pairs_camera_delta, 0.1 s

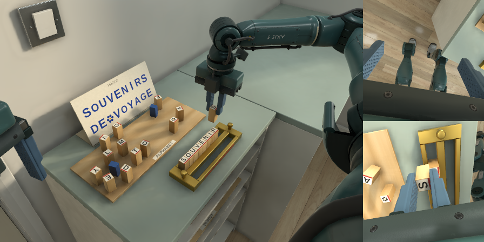R 91 -36 734, -3 75 66, 83 38 -40, 19. L -207 99 296, -3 75 66, 39 -60 70, 110. Base. Camera 558, 3 -75 -66

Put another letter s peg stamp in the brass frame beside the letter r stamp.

R: position x=+16 y=+9 z=+1 rotation rx=-0.4 ry=+3.4 rz=+2.1 grip=-4 | L: position x=+0 y=+0 z=+0 rotation rx=+0.0 ry=+0.0 rz=+0.0
